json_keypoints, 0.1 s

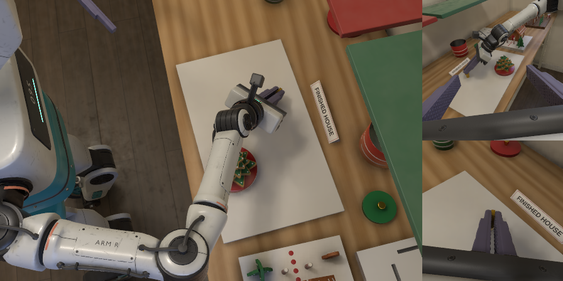R 658 -43 924, 61 42 -67, 57 -82 0, 7. L 388 152 1158, 42 -81 -40, -88 -47 4, 128. Base. Camera 370 -495 1964, 8 35 -93, 94 -33 -4
{"right": {"points": [584.6, -93.8, 1004.1, 650.2, -32.3, 923.6, 665.2, -54.1, 923.5]}, "left": {"points": [338.5, 249.3, 1206.1, 323.1, 116.8, 1160.4, 453.7, 186.3, 1154.8]}, "base": [0.0, 0.0, 0.000]}

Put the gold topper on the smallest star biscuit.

{"right": {"points": [564.2, -94.8, 1029.1, 633.1, -37.1, 948.6, 646.6, -59.0, 948.5]}, "left": {"points": [338.4, 249.3, 1206.2, 323.0, 116.8, 1160.5, 453.5, 186.3, 1154.8]}}
